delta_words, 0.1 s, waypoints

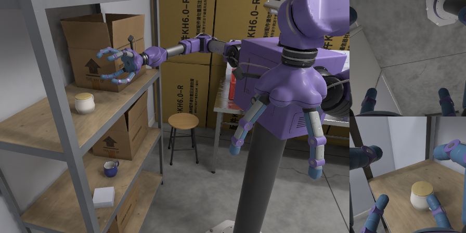R -303 311 1005, -72 1 -69, -45 75 48, 115, tips 0 -67 179, 68 0 179, 0 68 179, -68 0 179. L 237 307 441, 0 100 0, -31 0 95, 195, tips 0 110 179, 110 0 179, 0 -110 179, -110 0 179. Camera 1001, 0 49 87, 100 0 0

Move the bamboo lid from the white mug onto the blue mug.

R left 2 down 3 away 2 tipnear 1 cw 1 open 1t500500500i500500500m500500500r500500500
